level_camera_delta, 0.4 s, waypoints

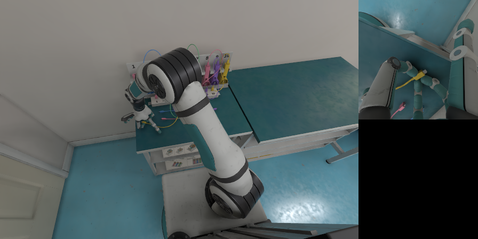R -206 757 490, 0 100 0, 32 0 95, 13, tips 0 -15 132, 108 -36 133, 8 11 132, -9 12 132, -113 -36 129. Base. Head -10 56. Camera 756, 0 83 56, 100 0 0

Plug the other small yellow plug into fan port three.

R500502499500500500487t500505496i495502504m499498497r503496497l508503506 B500500500
